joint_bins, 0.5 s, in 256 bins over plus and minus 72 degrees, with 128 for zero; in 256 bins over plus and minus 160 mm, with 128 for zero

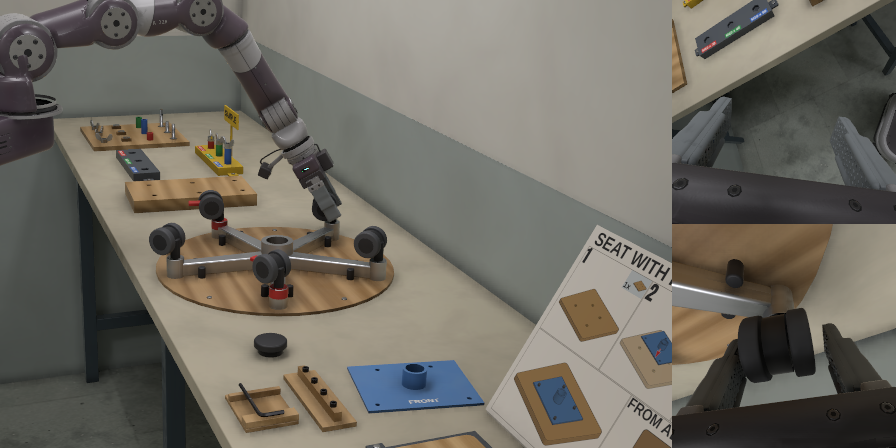R joints 37 74 -2 75 109 -17 -83, 496 -596 931, 19 -48 -85, 93 37 -1, 71. L joints 32 21 33 108 83 42 -12, 438 246 1070, 46 -50 -73, -88 -22 -41, 94. Torso joints 848. Base. Camera -1292 -1335 1549, 88 36 -32, 39 -92 4

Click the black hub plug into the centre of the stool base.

136 109 128 146 133 128 122 211 128 128 128 128 128 128 128 255 128 128 128 128
